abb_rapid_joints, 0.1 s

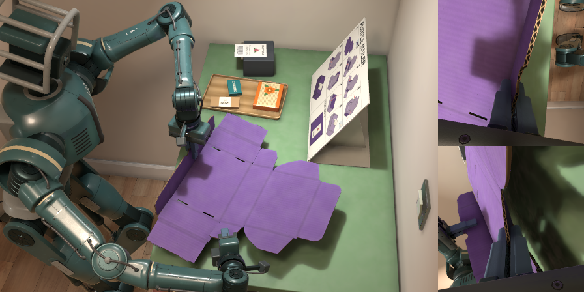R joints 66 34 -57 41 133 -102 -7, 545 -203 74, -26 91 -33, 8 -32 -95, 2. L joints 114 20 -107 103 109 -77 -28, 415 33 123, 3 -1 -100, -96 27 -3, 3. Torso joints 352. Base. Camera 713 -1127 1391, -13 68 -72, 99 15 -3
T_ROB_R: MoveAbsJ [65.9,33.6,-57.2,41.1,132.9,-101.5,-6.9], vmax, fine, tool0;
T_ROB_R: g_MoveTo 2.4;
T_ROB_L: MoveAbsJ [114.4,20.2,-106.5,102.5,109.4,-77.4,-28.4], vmax, fine, tool0;
T_ROB_L: g_MoveTo 2.7;
Set_torso [351.9];
Set_base [0.0,0.0,0.0];

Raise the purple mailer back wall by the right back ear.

T_ROB_R: MoveAbsJ [67.4,32.6,-57.4,41.3,128.3,-99.0,-14.6], vmax, fine, tool0;
T_ROB_R: g_MoveTo 0.0;
T_ROB_L: MoveAbsJ [113.0,20.2,-107.5,102.2,108.0,-75.9,-26.2], vmax, fine, tool0;
T_ROB_L: g_MoveTo 0.0;
Set_base [-0.1,0.0,0.0];
